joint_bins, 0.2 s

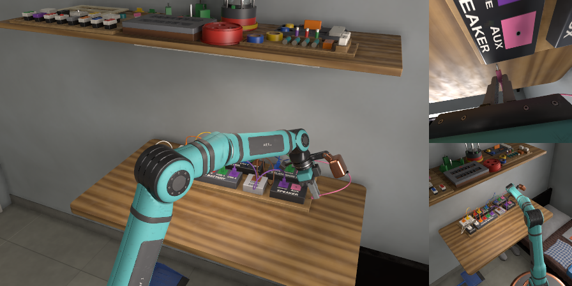R joints 12 18 87 -27 63 72, 848 -256 63, 13 -44 -89, 96 27 0, 10. Base. Camera -248 -594 864, 71 52 -48, 59 -81 1

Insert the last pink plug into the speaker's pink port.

126 126 129 128 130 130 20 128 128 128
